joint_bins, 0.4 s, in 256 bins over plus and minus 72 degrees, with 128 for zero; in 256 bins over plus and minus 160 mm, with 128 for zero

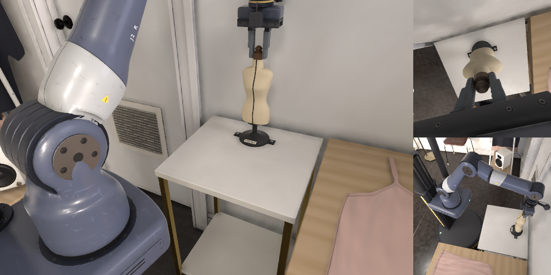R joints -1 46 50 0 84 167, 633 11 284, 0 0 -100, 24 -97 0, 26. Torso joints 482. Base. Camera -46 -388 507, 63 57 -54, 64 -76 -5

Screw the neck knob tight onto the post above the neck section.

128 128 128 128 128 128 85 128 128 128 128
